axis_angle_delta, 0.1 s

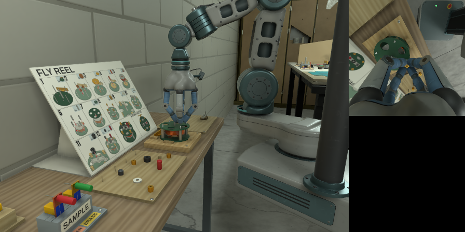R 405 162 96, 0 0 -100, -71 70 0, 8, tips 0 -13 157, 13 0 157, 0 14 157, -14 0 157. Base. Camera -233 713 317, 75 -62 -25, -64 -77 -1

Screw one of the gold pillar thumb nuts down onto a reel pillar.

position: 0.0 0.0 -0.9; rotation: -0.49 0.05 -0.87 0.1; gripper: 0.0; thumb: 0.0 0.8 -0.4; index: -1.1 0.3 -0.5; middle: 0.0 -1.2 -0.6; ring: 1.1 0.3 -0.5
base: 0.0 0.0 0.0
